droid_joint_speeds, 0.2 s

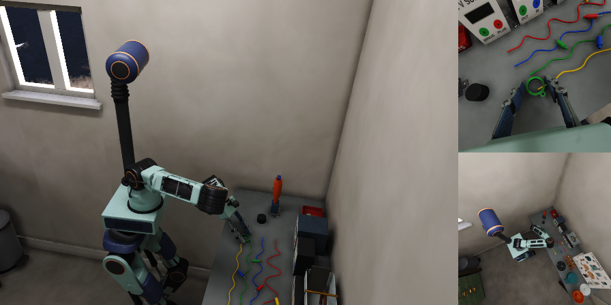R joints 34 79 61 139 -135 88 -46, 455 66 25, 58 -23 -78, -36 -93 0, 53. Torso joints 383. Base. Camera 473 -1111 1186, -8 85 -52, 99 12 4

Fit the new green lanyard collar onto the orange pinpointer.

[0.00, 0.00, 0.00, 0.00, 0.00, 0.00, 0.00, 0.90, 0.000, 0.000, 0.000, 0.00]
